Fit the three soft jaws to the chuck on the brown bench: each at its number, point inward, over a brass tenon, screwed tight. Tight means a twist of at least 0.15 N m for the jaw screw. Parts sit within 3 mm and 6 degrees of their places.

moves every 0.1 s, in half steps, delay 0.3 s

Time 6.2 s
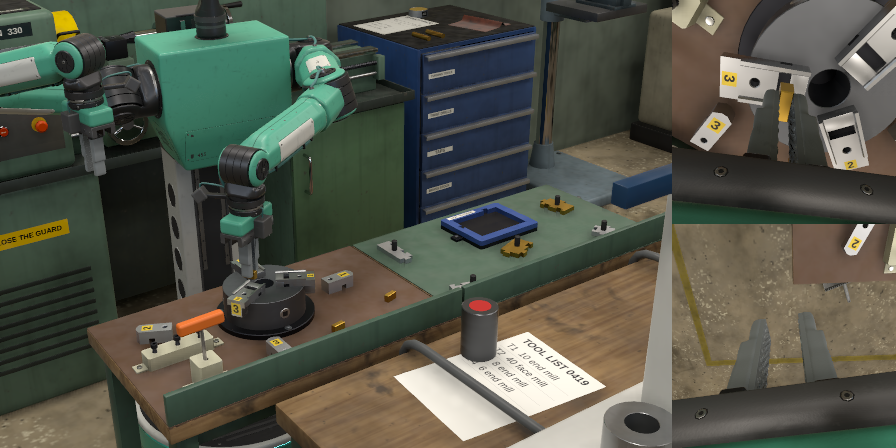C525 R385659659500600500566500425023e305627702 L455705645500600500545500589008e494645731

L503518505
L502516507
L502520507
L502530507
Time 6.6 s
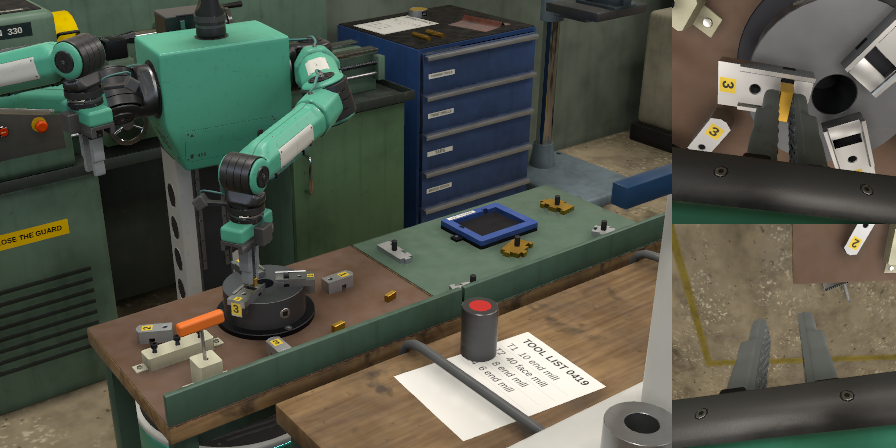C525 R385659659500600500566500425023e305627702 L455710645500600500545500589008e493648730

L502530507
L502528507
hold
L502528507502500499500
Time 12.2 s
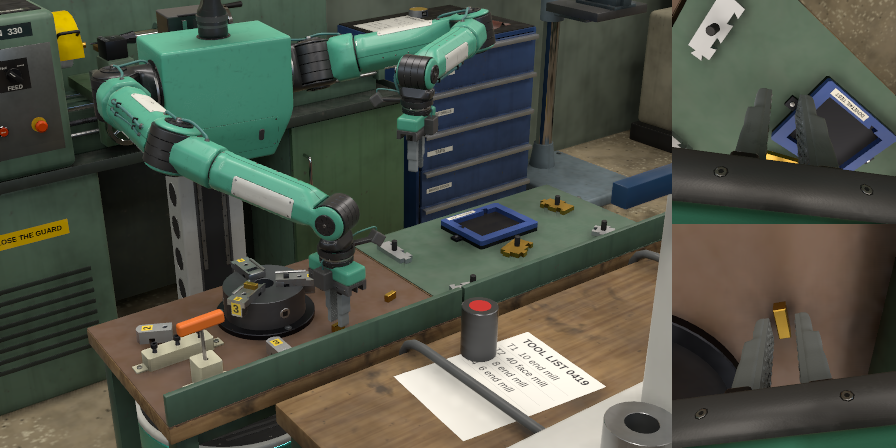C525 R497732639500600500567500426018e417656684 L541690738500600500545500589019e580634822

hold
R498498501500500500482
hold
hold
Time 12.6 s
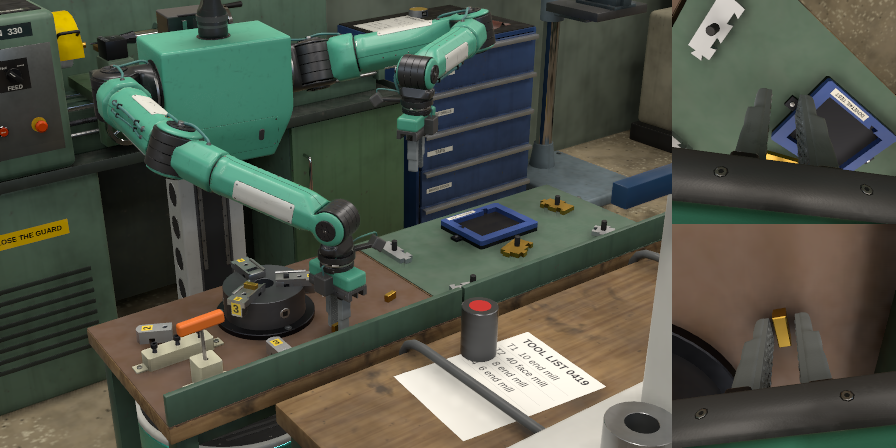C525 R497733639500600500567500426018e417657685 L540690738500600500545500589019e580634822

hold
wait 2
R495480503
R493458504500498500500
R483424510500488500500
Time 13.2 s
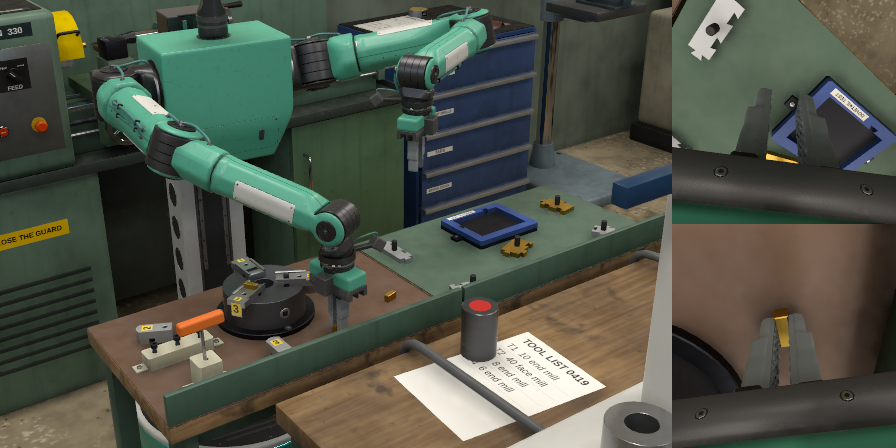C525 R497733639500600500567500426008e417657685 L541690738500600500545500589019e580634822

R468402521500472500500
R443394540500444500500e418422474
R420408557500422500500e394426472
R408440564502412500500e386448476 L496498501
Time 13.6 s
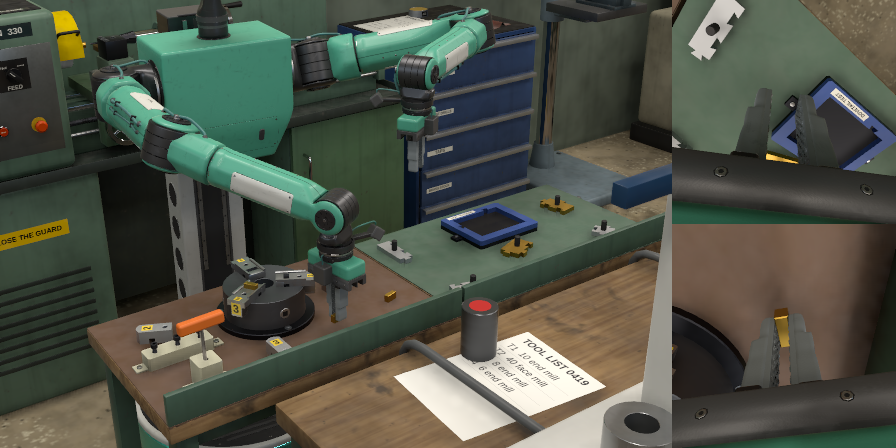C525 R495723640500600500571500430008e410647682 L541690738500600500545500589019e580634822

R411474563502414500500e399476482
R433498547502432500500e429494489
R458506531501456502500
R480508516501480502500
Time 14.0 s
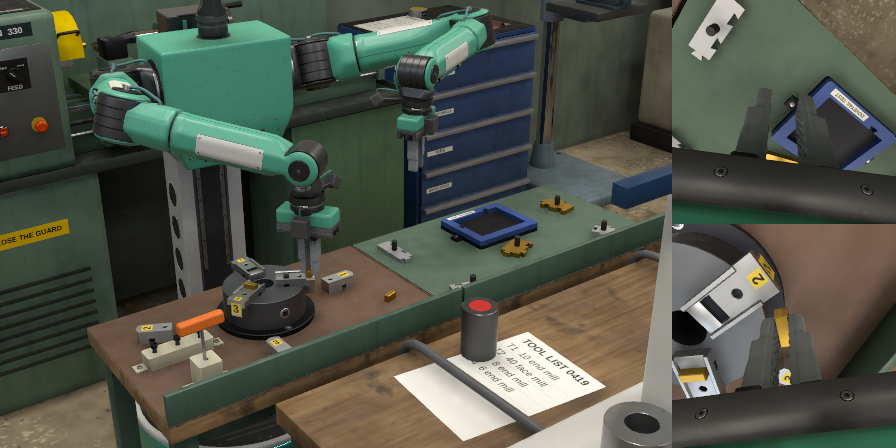C525 R479707652500600499598500478008e387635677 L540690738500600500545500589019e580634822

R492506506
hold
hold
hold
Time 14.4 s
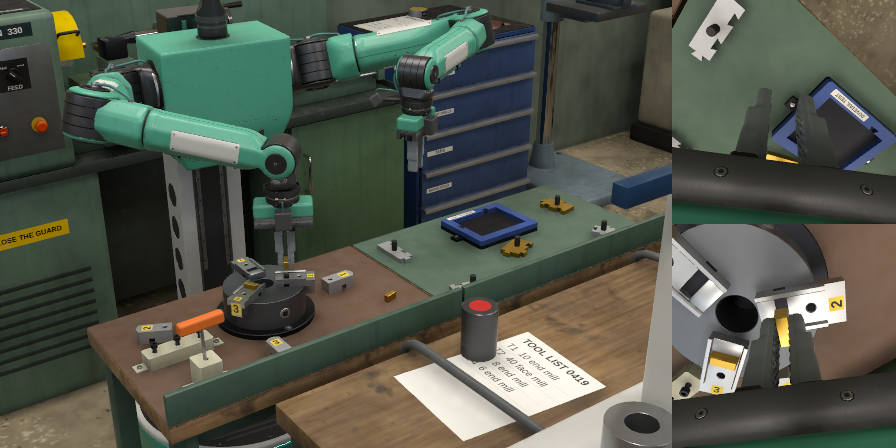C525 R471708657500600500600500505008e381635676 L540690738500600500545500589019e580634822

R496510499
R497520497
R496522499 L498498501
R498516500
R498516501
